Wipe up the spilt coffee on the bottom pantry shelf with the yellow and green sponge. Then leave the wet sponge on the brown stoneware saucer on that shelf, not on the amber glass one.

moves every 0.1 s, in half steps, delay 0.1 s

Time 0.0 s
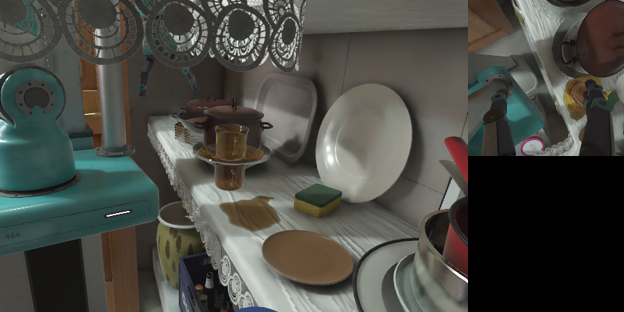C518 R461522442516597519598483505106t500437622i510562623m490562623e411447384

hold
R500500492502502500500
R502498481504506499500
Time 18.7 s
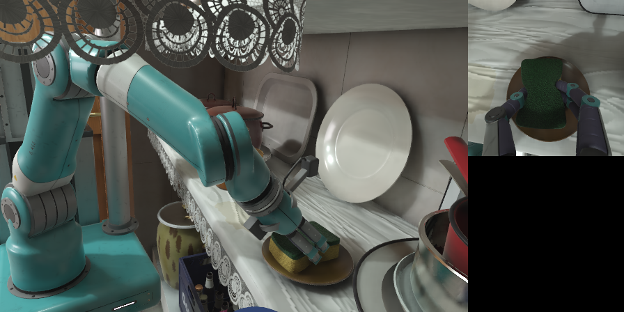C518 R530567354557573536554500416042t500467623i510523624m490525625e443507366

R495490497t500486499i500522498m500521498
R488484492500500498500t500489499i500516498m500515498
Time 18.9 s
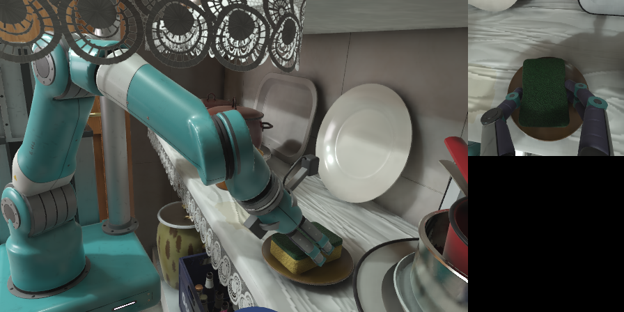C518 R530566354557573536554500416065t500458623i510537624m490538625e443507366

R475472487t500496499i500507499m500506499
R459466483502502498500t500499500i500502500
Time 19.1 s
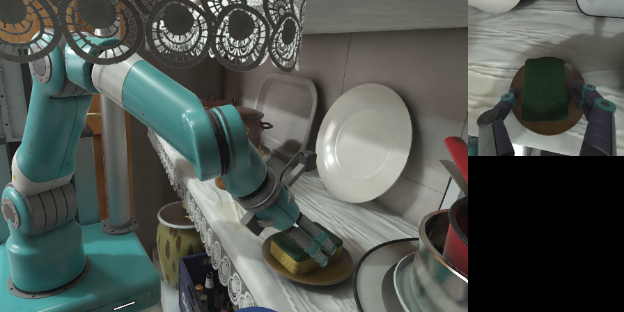C518 R529564353558573536553500416080t500452622i510547623m490547623e442507366

R439470485502506498500t500501500
R422478489502508500500i500499500m500499500
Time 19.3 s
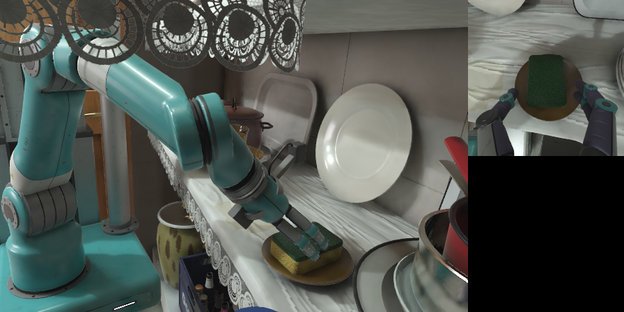C518 R524561351559572536553499415081t500452622i510547623m490547623e439505367

R414486491500510500500
R412492493500510500500
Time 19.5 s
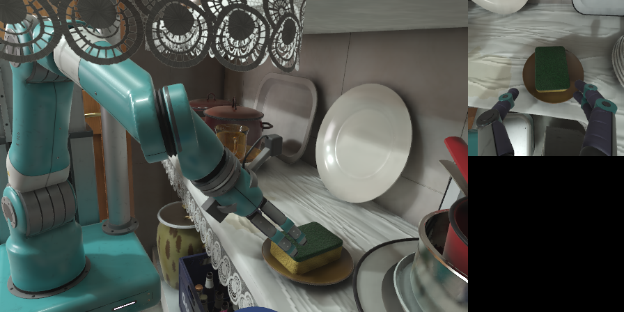C518 R515559350561572534550500413080t500452622i510547623m490547623e432502369

R421496495500508502500
R433498495500508502500
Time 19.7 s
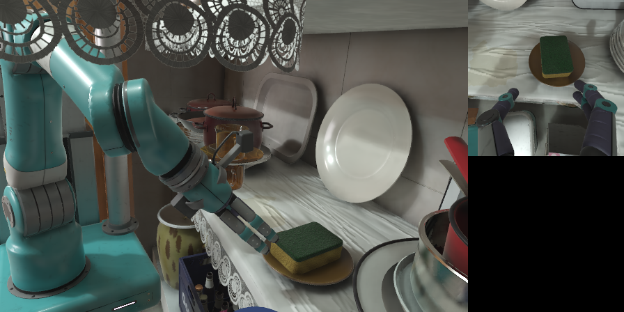C518 R506558350562571532546499411080t500452622i510547623m490547623e425500373

R452498497
R469498499500504502500
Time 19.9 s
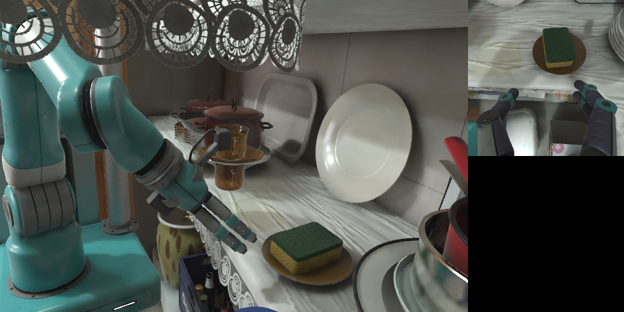C518 R500558349563571530544500410080t500452622i510547623m490547623e420499376

R485500499
hold
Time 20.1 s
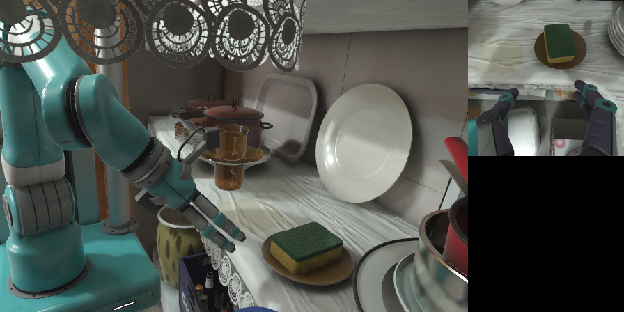C518 R497557349563572530543500410080t500452622i510547623m490547623e418498378

hold
hold
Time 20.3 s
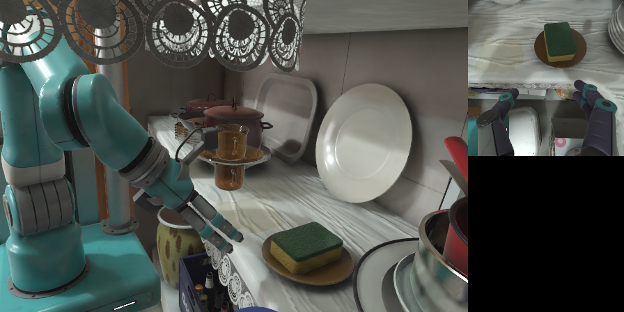C518 R497558349563572530543500410080t500452622i510547623m490547623e418498378

hold
hold
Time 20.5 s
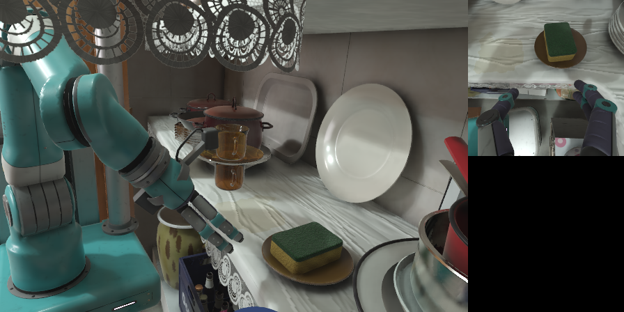C518 R497558349563572530543500410080t500452622i510547623m490547623e418498378

hold
hold
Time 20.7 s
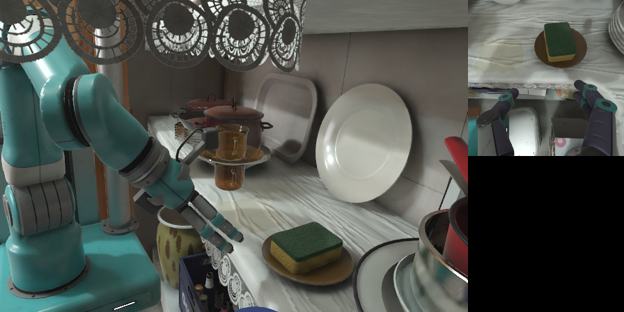C518 R497558349563572530543500410080t500452622i510547623m490547623e418498378

hold
hold
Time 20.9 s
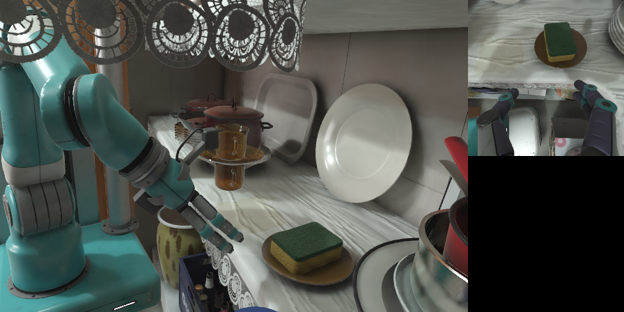C518 R497558349563572530543500410080t500452622i510547623m490547623e418498378

hold
hold
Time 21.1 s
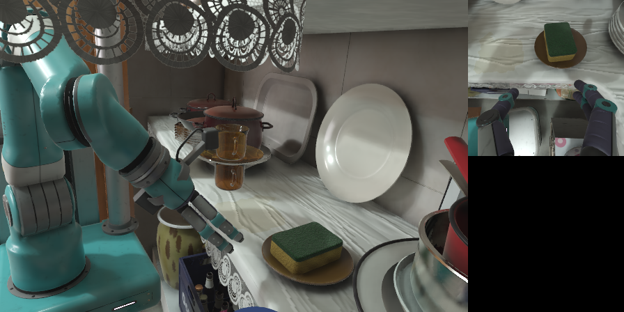C518 R497558349563572530543500410080t500452622i510547623m490547623e418498378

hold
hold
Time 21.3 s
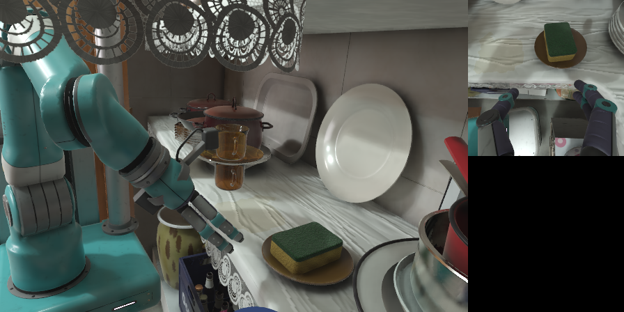C518 R497558349563572530543500410080t500452622i510547623m490547623e418498378

hold
hold
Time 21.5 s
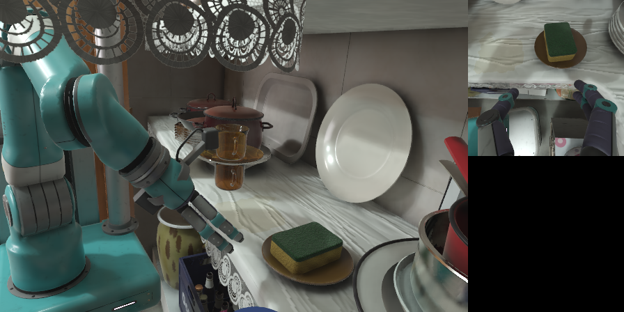C518 R497558349563572530543500410080t500452622i510547623m490547623e418498378

done
